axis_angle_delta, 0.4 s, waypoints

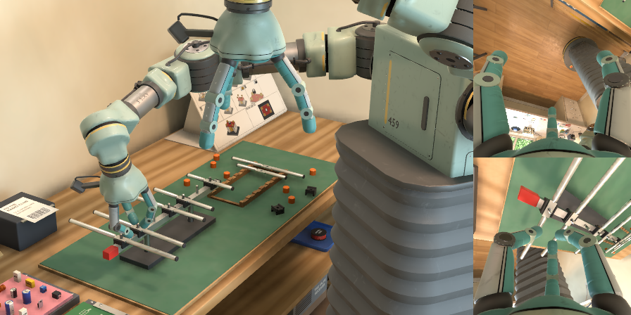R 554 -268 136, -27 -19 -95, -77 -55 32, 20, tips 0 -27 147, 12 7 146, -11 7 147. L 526 229 534, 0 0 -100, 0 -100 0, 142, tips 0 82 147, 71 -41 147, -71 -41 147. Base. Camera 911 1122 906, -35 -85 -40, -92 38 1

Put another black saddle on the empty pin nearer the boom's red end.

right position: -14.9 -6.5 1.2; rotation: 0.39 -0.08 0.92 22.4; gripper: 2.0; thumb: 0.0 -0.1 0.0; index: 0.0 0.0 0.0; middle: 0.0 0.0 0.0
left position: -0.1 -0.2 0.1; rotation: 0.27 -0.94 0.21 0.1
base: 0.0 0.0 0.0
